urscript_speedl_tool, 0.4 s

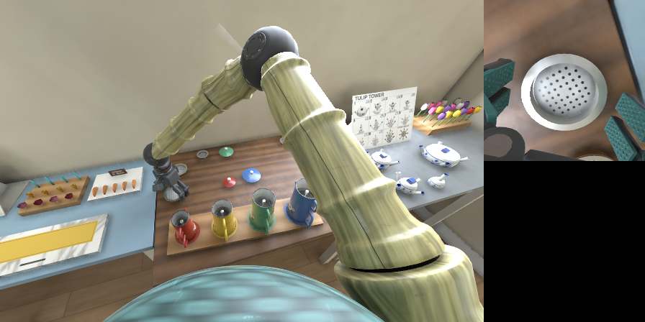R -299 669 469, 0 100 0, -89 0 46, 112. Base. Camera 1489, 0 71 70, 100 0 0

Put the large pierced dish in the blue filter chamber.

speedl(in_tool([0.000, 0.001, 0.008, 0.00, 0.00, 0.00]), a=5)
rq_move(91)
set_base([0.000, 0.000, 0.000])
